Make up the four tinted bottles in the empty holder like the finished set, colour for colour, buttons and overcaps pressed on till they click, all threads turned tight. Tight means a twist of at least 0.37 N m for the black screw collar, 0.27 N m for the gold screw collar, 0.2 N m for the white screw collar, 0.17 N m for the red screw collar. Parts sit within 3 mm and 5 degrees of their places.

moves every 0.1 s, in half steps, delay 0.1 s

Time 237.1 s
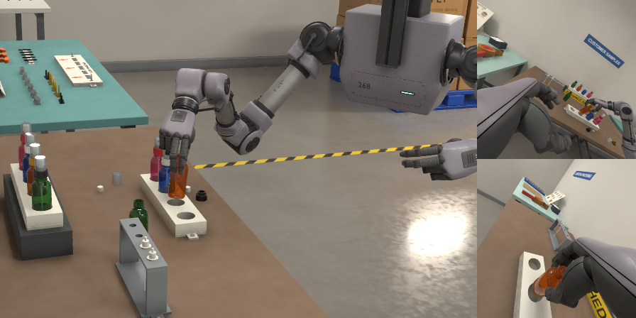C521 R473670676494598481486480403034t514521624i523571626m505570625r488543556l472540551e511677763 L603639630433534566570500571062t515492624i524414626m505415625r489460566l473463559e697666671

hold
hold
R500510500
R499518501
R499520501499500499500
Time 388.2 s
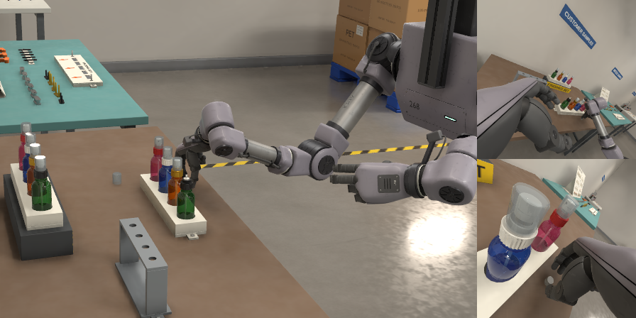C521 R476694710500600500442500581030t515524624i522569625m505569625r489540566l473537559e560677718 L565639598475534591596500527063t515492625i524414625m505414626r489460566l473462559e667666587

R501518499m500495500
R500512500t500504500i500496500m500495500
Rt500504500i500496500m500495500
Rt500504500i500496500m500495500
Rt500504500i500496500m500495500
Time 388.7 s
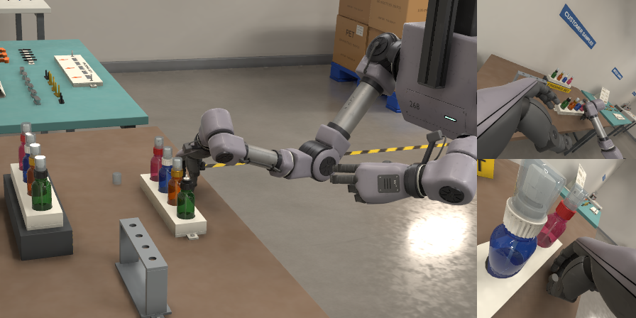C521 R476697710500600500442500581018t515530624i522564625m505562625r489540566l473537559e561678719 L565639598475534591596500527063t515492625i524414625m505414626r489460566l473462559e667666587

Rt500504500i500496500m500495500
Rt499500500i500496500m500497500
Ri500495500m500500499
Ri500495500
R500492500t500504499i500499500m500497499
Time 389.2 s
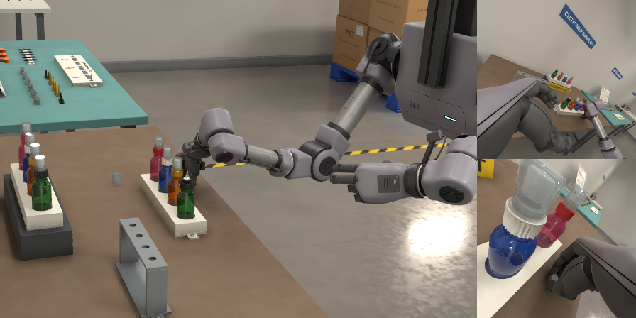C521 R476697710500600500442500581011t515532625i521558625m505558626r489540566l473537559e561678719 L565639598475534591596500527063t515492625i524414625m505414626r489460566l473462559e667666587

R500480500t501510498i500498499m500494499r500500498l500500499
R500458500t502511497r500500497l500500497
R500444500t502511497i500496498m500495498r500500497
R499450499i500495498m500494497r500500497l500500497
R500468500t500510497r500500497l500500498
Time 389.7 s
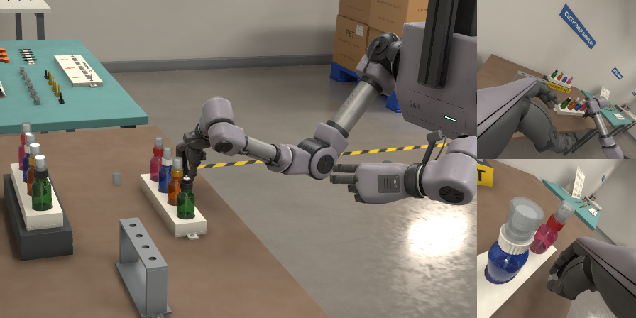C521 R476689710500600500442500581009t516534624i521558626m505557626r489540564l473537557e559676717 L565639598475534591596500527063t515492625i524414625m505414626r489460566l473462559e667666587

Rr500500497l500500498
R500496500r500500497l500501498
R500500500
Rr500501497l500501498
R501498499
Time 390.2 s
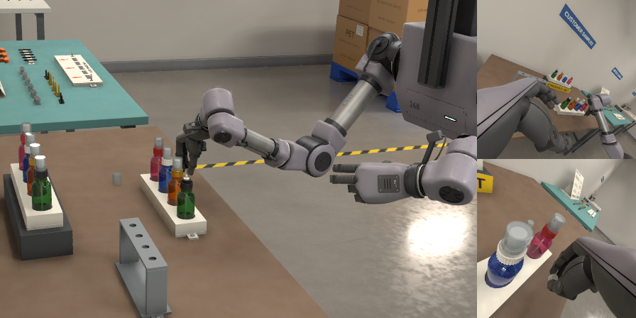C521 R476685710500600500442500581008t515534624i521558625m505557626r489540559l473538553e558674717 L565639598475534591596500527063t515492625i524414625m505414626r489460566l473462559e667666587

R501486493500494500500
R499472486500488500500r500501499l500501499
R499452475500478500500
R501436463501470501500
R501432457501466501500r500501499l500501499
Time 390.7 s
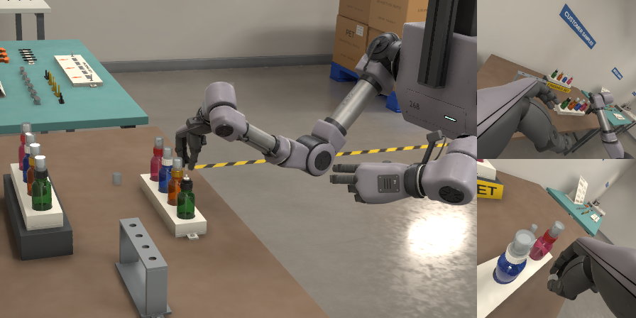C521 R476679707500600500434500575008t515534624i521558625m505557626r488542557l472539552e557673714 L565639598475534591596500527063t515492625i524414625m505414626r489460566l473462559e667666587

R503434456500464500500
R503442456500462500500
R501450457500462500500
R503458456500462500500
R503466456500462500500
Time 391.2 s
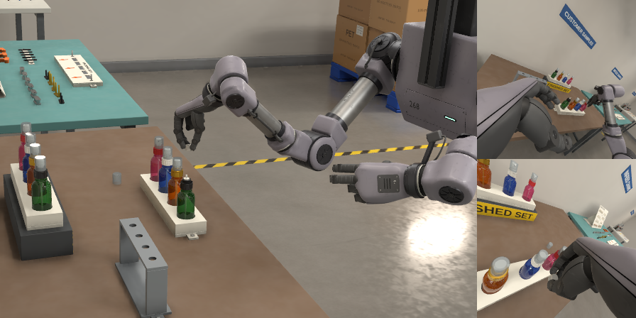C521 R477662695499600501412499548008t515534624i521558625m505557626r488543556l472540551e556666705 L565639598475534591596500527063t515492625i524414625m505414626r489460566l473462559e667666587

R503476456500462500500
R501482457500462500500
R501490457500464500500
R501496457500464500500
R503500456499462501500
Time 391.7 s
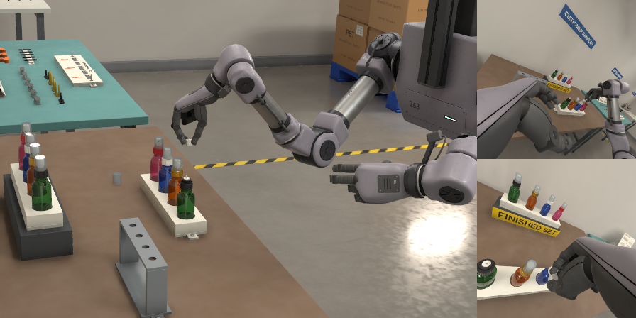C521 R477655683499600501401499515008t515534624i521558625m505557626r488543556l472540551e557662700 L565639598475534591596500527063t515492625i524414625m505414626r489460566l473462559e667666587

R503502456499464501500
R503504456500464500500
R503504456500462500500
R501504457499462499500
R501504457497462500500
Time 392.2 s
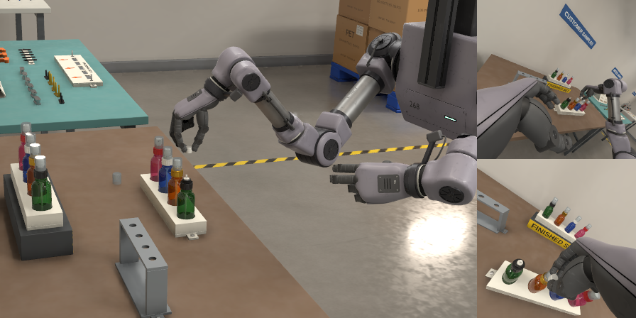C521 R478656670498600501403499475008t515534624i521558625m505557626r488543556l472540551e558661698 L565639598475534591596500527063t515492625i524414625m505414626r489460566l473462559e667666587

R501504457499462501500t500511497i500494498m500493496
R503504456499462501500
R501502457500464500500
R501504460500466500500t500512496
R502504469499472501500t500513496m500493497
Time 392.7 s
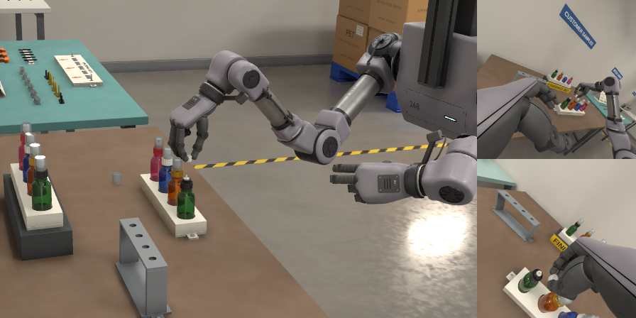C521 R479657659498600500416499446008t515533625i521558625m505556625r488543556l472540551e557659697 L565639598475534591596500527063t515492625i524414625m505414626r489460566l473462559e667666587

R501502479497482500500t501514496i500494498
R500500489499490499500
Rm500492496
hold
hold
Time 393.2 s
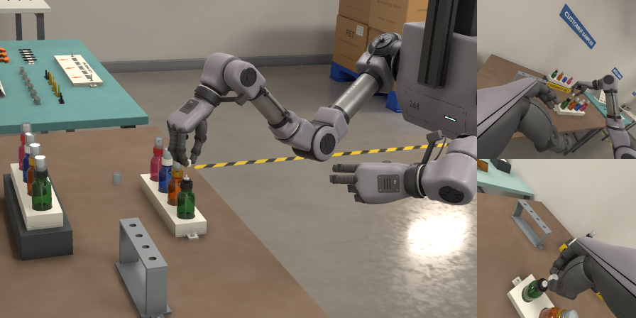C521 R479657654498600499425498433008t515534625i521558625m505556625r488543556l472540551e555657697 L565639598475534591596500527063t515492625i524414625m505414626r489460566l473462559e667666587

hold
hold
R503508500
R506516500501500501500
R504520501
R500520500
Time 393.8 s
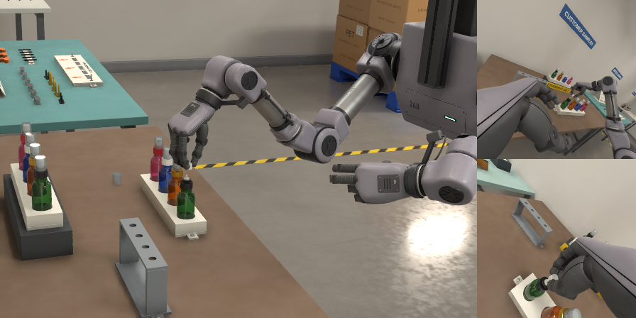C521 R480660654498600500425498433008t515534625i521558625m505556625r488543556l472540551e557658697 L565639598475534591596500527063t515492625i524414625m505414626r489460566l473462559e667666587

R497516500
R496510499
R494508500
R494508500
R497510500
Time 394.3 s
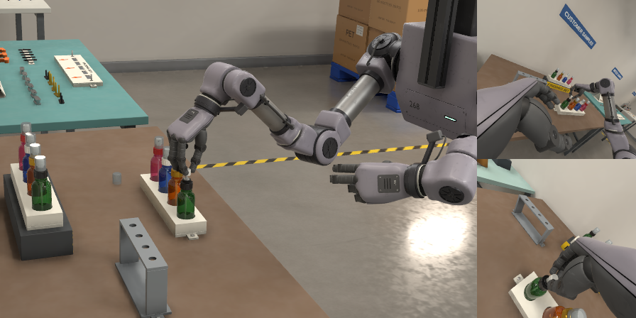C521 R479663654498600500425498434008t515534625i521558625m505556625r488543556l472540551e557660698 L565639598475534591596500527063t515492625i524414625m505414626r489460566l473462559e667666587

R501510499
R503506500
hold
hold
R501504501t501519493i499491497m500489495r500500501l500500501
R501508501t504535483i499483493m500482490l500499501
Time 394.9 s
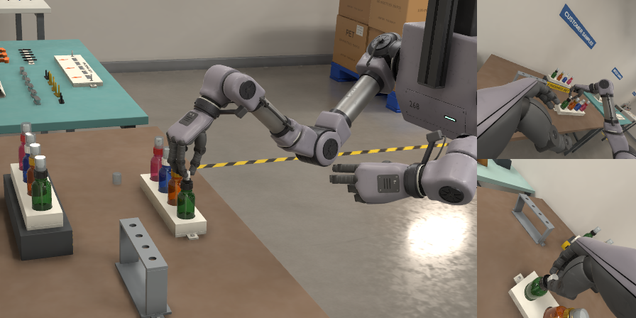C521 R479664654498600500425498434008t515534624i521557625m505556625r488543556l472540551e558661698 L565639598475534591596500527063t515492625i524414625m505414626r489460566l473462559e667666587

R503514503t507549468i498475487m500474483
R507522504i498474486m500474482
R509530505m500473482l500501499
R510536507t509546469r500500499
R512542508t510547468m500474484
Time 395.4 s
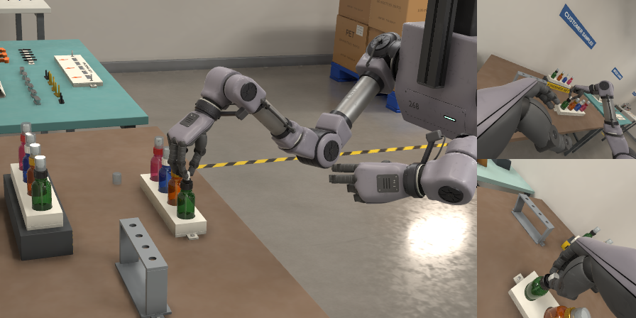C521 R479665654496600499425496434005t513537623i521557625m505557625r488543557l472540551e559662698 L564639598475534591596500527063t515492625i524414625m505414626r489460566l473462559e667666587

R513548509
hold
R512544505
R509532503
R504512501
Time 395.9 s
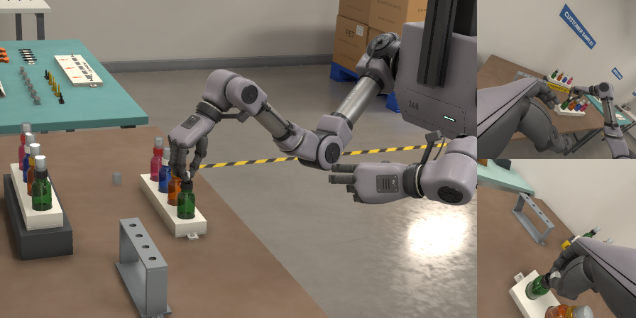C521 R479667655496600499425496434004t514538623i521558625m505556624r488543556l472540551e560664699 L564639598475534591596500527063t515492625i524414625m505414626r489460566l473462559e667666587

R501502499
R497494497
R497486497
R499482499t509543472i498474487m500475485
R499484499t507538478i498478490m500479488r500501499
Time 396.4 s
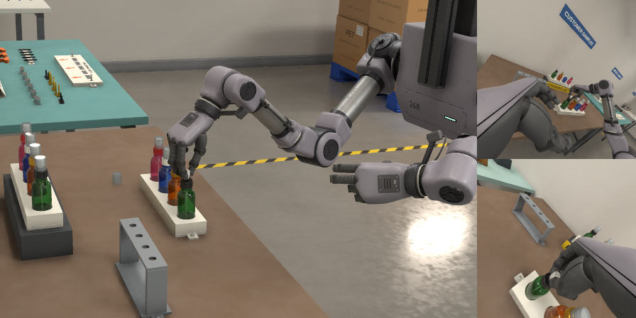C521 R479665654498600500425498434004t514538623i521558625m505556625r488543556l472540551e558661698 L565639598475534591596500527063t515492625i524414625m505414626r489460566l473462559e667666587

R499490499t506534482i498480491m500481489
hold
R500498500r500500501
hold
hold
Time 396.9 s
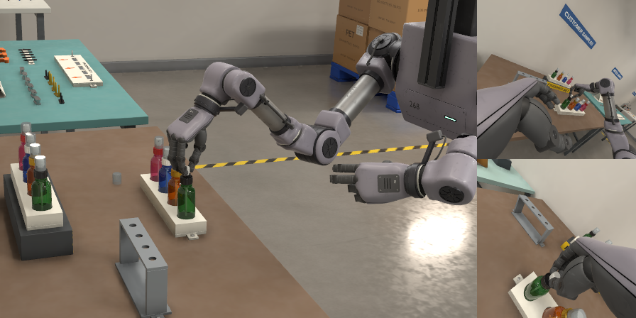C521 R479663654498600500425498434005t514538623i521558625m505557625r488544555l472540551e557660698 L565639598475534591596500527063t515492625i524414625m505414626r489460566l473462559e667666587

hold
hold
R500502500
R500514500
R500524500
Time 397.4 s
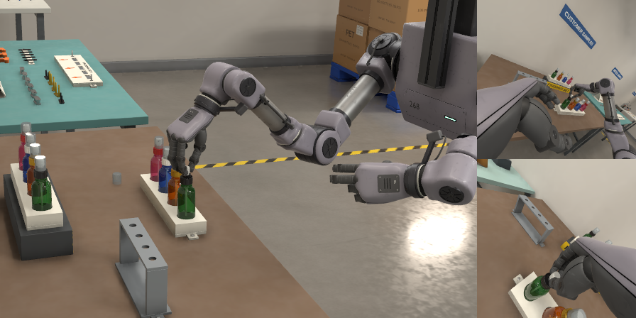C521 R479663654498600500425498434005t514538623i521558625m505557625r488544556l472540551e557660698 L565639598475534591596500527063t515492625i524414625m505414626r489460566l473462559e667666587

R501520501
R500510500t504527488i499485494m500485492
Rt501510497i500495498m500495498
Rt500500499i500501500m500501500
R501506501t500500499
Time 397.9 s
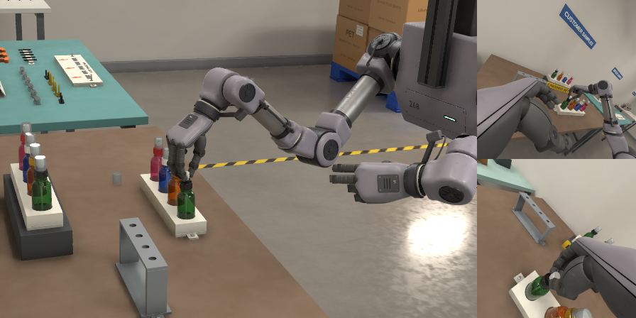C521 R478666654497600500425498434006t514536624i521559625m505557625r488544556l472540551e558661698 L565639598475534591596500527063t515492625i524414625m505414626r489460566l473462559e667666587

Ri500501500m500501500
Rt500501500i500501500
Rt500498500i500503500m500503501
Rt500494501i501507500m500509501r500499503l500499502
Rt501492501m500510501r500499505l501498505
Rt501495501i500503500m500507500r500499505l501497506
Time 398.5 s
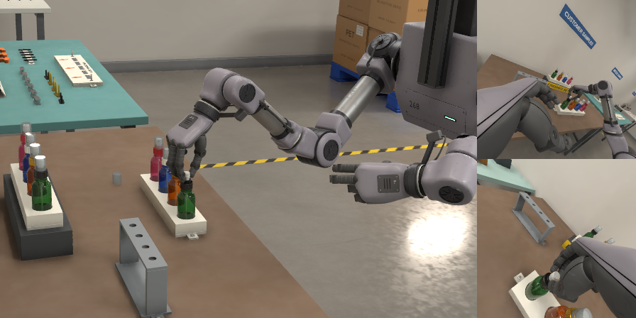C521 R479666654498600500425498434015t514532623i522563625m505561625r488543556l472540551e558662698 L565639598475534591596500527063t515492625i524414625m505414626r489460566l473462559e667666587

Ri500499500m500501500r500499505l500498505
Rr500499504l500500504
Rt500501500i500499500m500498500r500498504
hold
R500498500l500500501
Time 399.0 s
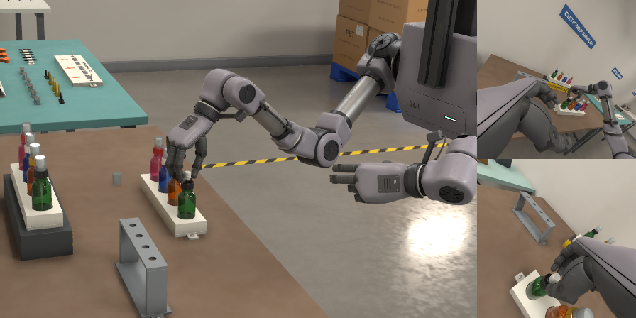C521 R479667654498600500425498434023t515528624i522565625m505566626r489541564l473538559e558662698 L565639598475534591596500527063t515492625i524414625m505414626r489460566l473462559e667666587

R500488500
R499478501500502500500t500498500i500502500m500502500
R485466510500506500500t500495500i501505500m500505500
R467456521501512499500t500492500i501507500m500508500
R446460537503522497500m500506500
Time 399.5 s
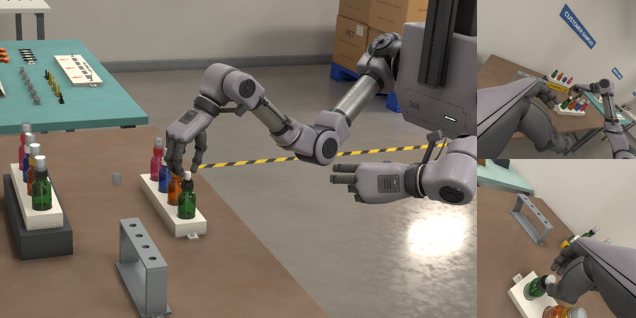C521 R477662655498600500424498435026t515526624i522568625m505568625r489540566l473538560e556659698 L565639598475534591596500527063t515492625i524414625m505414626r489460566l473462559e667666587

R430474552503530497500i500503500
R422490564501532499500
R421502574501532499500
R428514575501532499500
R432524576500532500500
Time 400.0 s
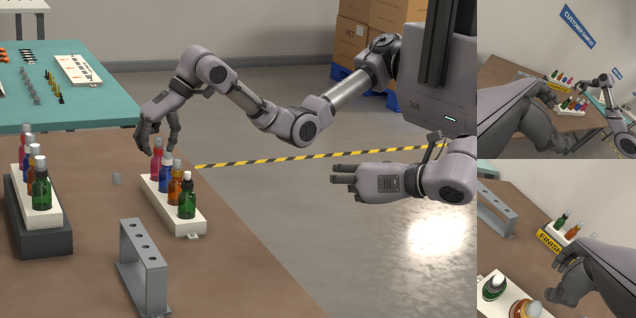C521 R459657670501600502410502457038t515520624i523573625m505573625r489540566l473538560e543650706 L565639598475534591596500527063t515492625i524414625m505414626r489460566l473462559e667666587

R435536582500532500500
R441542582501530501500
R448550583500528503500
R453554580500526503500
R458560581499524501500
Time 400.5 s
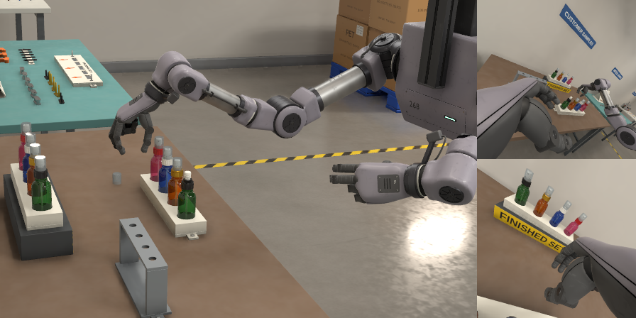C521 R442666692502600502401502485038t515520624i523573625m505573625r489540566l473538560e536648717 L565639598475534591596500527063t515492625i524414625m505414626r489460566l473462559e667666587

R461560578499524501500
R467562573500522503500
R471562569500520503500
R478552556499516504500
R485538543500512503500
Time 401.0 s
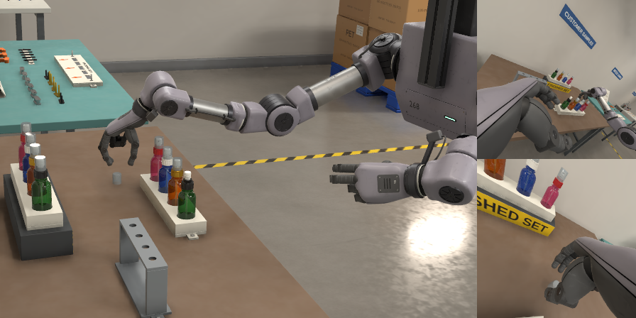C521 R431683713501600500400501506038t515520624i523573625m505573625r489540566l473538560e533650728 L565639598475534591596500527063t515492625i524414625m505414626r489460566l473462559e667666587

R491524527500508500500
R495512514
hold
R500502500
hold
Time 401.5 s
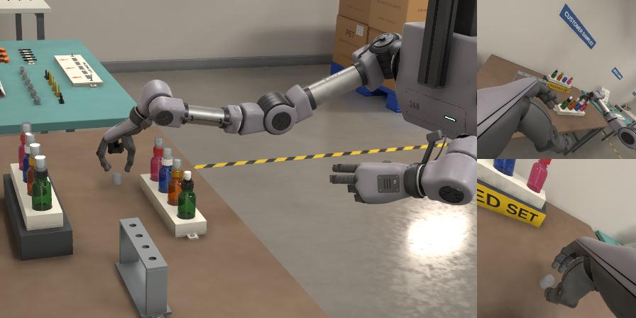C521 R429689720501600500401501513038t515520624i523573625m505573625r489540566l473538560e532650730 L565639598475534591596500527063t515492625i524414625m505414626r489460566l473462559e667666587

hold
hold
R499508499
R499516499
R501522499500500503500
R501526499t500503500i500498500m500498500
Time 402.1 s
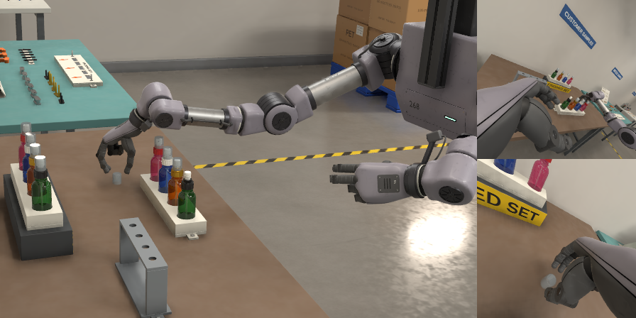C521 R429691719500600500401500513038t515520624i523573625m505573625r489540566l473538560e533650730 L565639598475534591596500527063t515492625i524414625m505414626r489460566l473462559e667666587

R500520500t500506500i500495500m500495500
R499508501i500495500m500495500
Rt500505500i499495500m500495500
R500502500t500504500i499495500m500495500
Rt500504500i499495500m500495500
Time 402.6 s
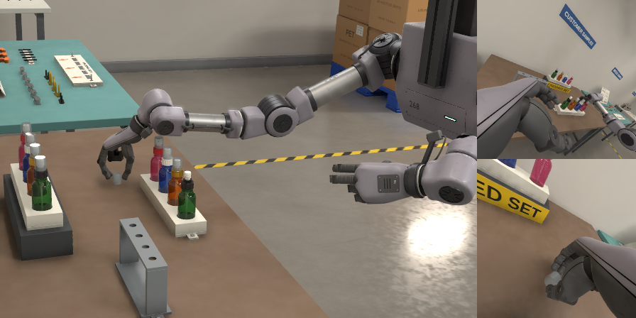C521 R428695719499600500401499513027t515526624i522568625m505568625r489540566l473538560e533652730 L565639598475534591596500527063t515492625i524414625m505414626r489460566l473462559e667666587

Rt500504500i499494500m500495500
Rt500499500i499494500m500494500
Rt500502499i500498499m500498499
Rt501509497i500497498m500498498r500500499l500500498
R500498500t502517496i500496498m500497498r500500497
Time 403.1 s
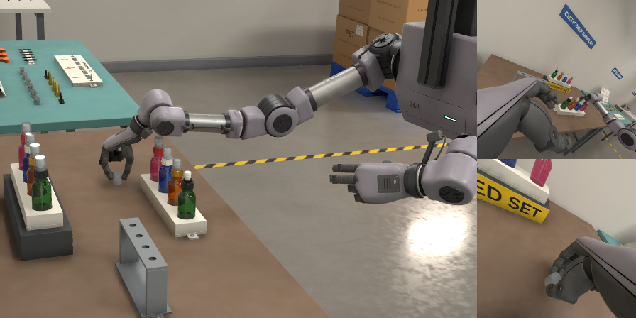C521 R428695719499600500401499513020t514526625i522561626m505562626r489540566l473538560e533652730 L565639598475534591596500527063t515492625i524414625m505414626r489460566l473462559e667666587

R500490500t502516496i500494498m500495498l500500497
R500478500t501514496m500494497r500500497
R500460500t501512497i499493498m500493497r500500497l500500498
R500444500l500500498
R500452500r500500497l500500498
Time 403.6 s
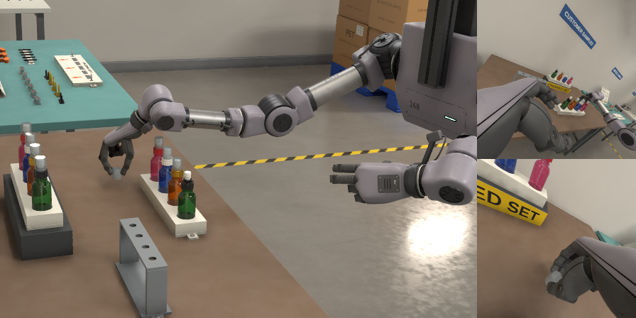C521 R429690719499600500401499513017t515530624i522562625m505563625r489540561l473538556e533651730 L565639598475534591596500527063t515492625i524414625m505414626r489460566l473462559e667666587

R500468500
R500486500t501513496r500501497l500501498
hold
R500500500
Rr500501499l500501498
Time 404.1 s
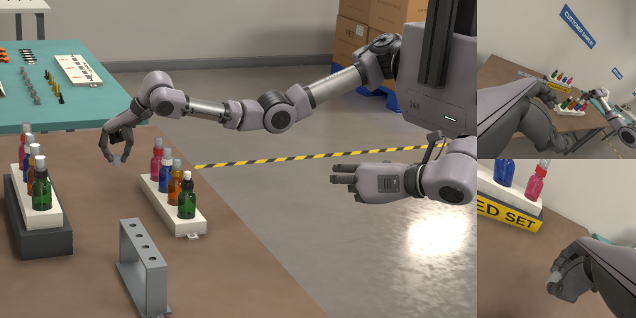C521 R429683719499600500401499513017t515530624i522562625m505563625r488541557l473539553e532649730 L565639598475534591596500527063t515492625i524414625m505414626r489460566l473462559e667666587

R501498499
R507490487500496500500
R515480473500490497500
R527468454500484497500
R534452436500476500500
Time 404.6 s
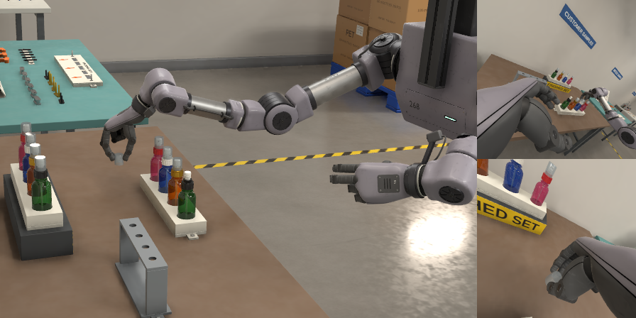C521 R431679715500600500400500508017t515530624i522562625m505563625r488542556l472540551e533650729 L565639598475534591596500527063t515492625i524414625m505414626r489460566l473462559e667666587

R542448425501472499500
R548446419500468497500
R551450419500468497500
R555450417500466497500
R559454418500464497500
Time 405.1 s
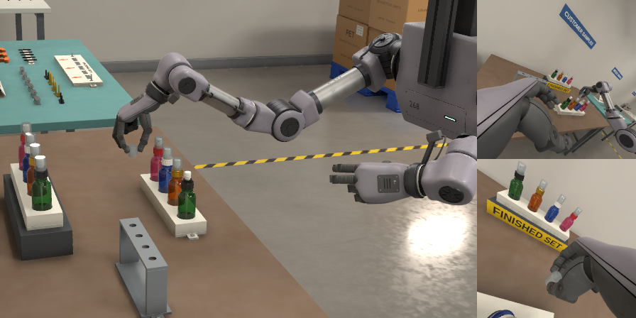C521 R444665694501600501402501480017t515530624i522562625m505563625r488542556l472540551e536652721 L565639598475534591596500527063t515492625i524414625m505414626r489460566l473462559e667666587

R559458418499464499500
R561464420500464500500
R562468421500464500500
R565474424499462499500
R568476424499462501500
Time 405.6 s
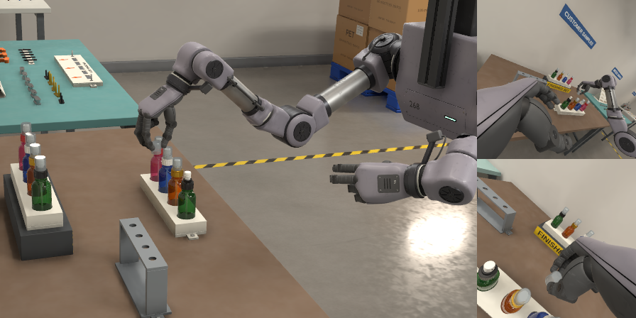C521 R461655672500600501415501448017t515530624i522562625m505563625r488542556l472540551e542652710 L565639598475534591596500527063t515492625i524414625m505414626r489460566l473462559e667666587

R565484430499464501500
R558490437500466500500
R549494450500472500500
R535496465499480501500
R522498479497488500500
